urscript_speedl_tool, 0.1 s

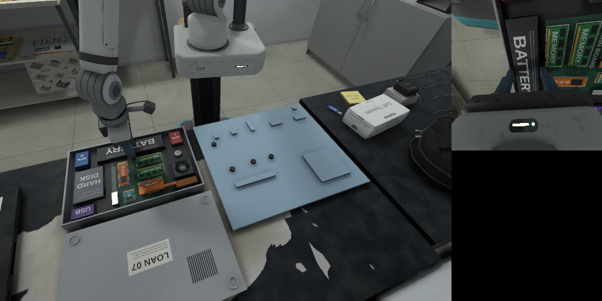R -267 502 440, -4 99 13, 34 14 -93, 56. Base. Camera 536, 3 76 65, 100 -3 0

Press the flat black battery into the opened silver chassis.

speedl(in_tool([0.000, -0.008, -0.030, -0.39, -0.03, 0.00]), a=5)
rq_move(101)
set_base([0.000, 0.000, 0.00])
